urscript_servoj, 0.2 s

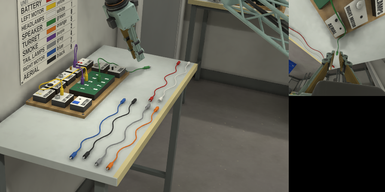R joints 25 65 47 -26 76 -70, 903 -561 858, -27 -35 -90, 80 -60 -1, 23. Torso joints 25. Camera 309 1178 1577, 27 -86 -44, -94 -34 8
servoj([0.4312, 1.1282, 0.8136, -0.4566, 1.3341, -1.2209])
rq_move(222)
set_torso([0.025])

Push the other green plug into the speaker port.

servoj([0.4146, 1.1414, 0.8207, -0.5427, 1.3451, -1.1711])
